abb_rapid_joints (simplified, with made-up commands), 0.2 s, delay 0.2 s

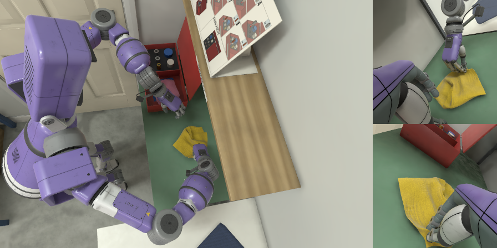R joints 101 58 -100 85 121 -41 -64, 517 -232 16, 2 2 -100, 34 94 3, 0, tips 14 40 125, 21 51 126, 2 49 126, -13 47 121. L joints 115 36 -96 117 60 -50 41, 471 -30 160, 5 -7 -100, -63 77 -9, 40, tips 15 -20 125, 21 -74 125, 4 -74 125, -13 -75 122. Torso joints 422. Base. Camera 259 -389 1113, 24 28 -93, 89 -43 11
T_ROB_R: MoveAbsJ [101.2,57.8,-100.1,84.8,120.8,-41.3,-64.2], v10, fine, tool0;
T_ROB_R: g_MoveTo 0.0;
T_ROB_R: Set_thumb [14.3,39.7,125.2];
T_ROB_R: Set_index [20.9,51.5,125.8];
T_ROB_R: Set_middle [2.4,49.5,126.3];
T_ROB_R: Set_ring [-12.6,47.0,121.2];
T_ROB_L: MoveAbsJ [115.2,36.0,-95.6,117.3,59.7,-50.1,41.3], v10, fine, tool0;
T_ROB_L: g_MoveTo 39.6;
T_ROB_L: Set_thumb [14.7,-19.8,124.8];
T_ROB_L: Set_index [20.7,-74.4,125.4];
T_ROB_L: Set_middle [4.0,-74.4,125.0];
T_ROB_L: Set_ring [-12.7,-74.8,121.8];
Set_torso [421.8];
Set_base [0.0,0.0,0.0];

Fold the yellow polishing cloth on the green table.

T_ROB_R: MoveAbsJ [103.9,60.1,-100.3,88.7,118.9,-42.7,-59.2], v80, fine, tool0;
T_ROB_R: g_MoveTo 0.1;
T_ROB_R: Set_thumb [20.8,82.1,100.8];
T_ROB_R: Set_index [18.9,26.3,113.0];
T_ROB_R: Set_middle [5.8,34.7,117.6];
T_ROB_R: Set_ring [-12.6,46.8,121.1];
T_ROB_L: g_MoveTo 39.7;
T_ROB_L: Set_thumb [14.5,-19.1,124.5];
T_ROB_L: Set_index [20.7,-74.2,125.3];
T_ROB_L: Set_middle [4.0,-74.7,125.5];
T_ROB_L: Set_ring [-12.7,-75.0,121.8];
Set_base [0.0,-0.2,0.0];
